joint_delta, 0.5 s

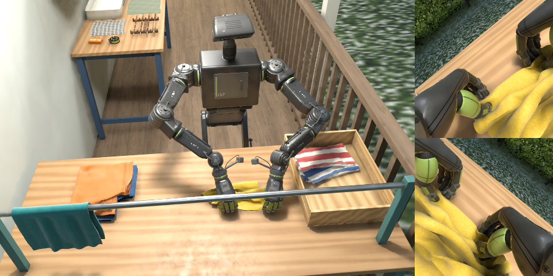R joints 91 22 -119 85 50 -37 82, 580 -41 817, 1 14 -99, 98 22 4, 14, tips 15 30 125, 21 60 126, 4 60 125, -13 59 122, -28 64 110. L joints 67 33 -81 84 49 -50 50, 595 100 817, 0 -14 -99, -98 22 -3, 13, tips 15 -31 125, 21 -59 126, 4 -59 126, -13 -58 122, -28 -63 110. Torso joints 392. Base. Camera 1600 -174 2119, -75 3 -66, 6 100 -3

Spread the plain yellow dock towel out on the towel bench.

R494509503518478491516486t500511500i500488499m500489500r501490500l500488500 L492509500515489499510487t500489499i500512499m500512499r500511499l500512499
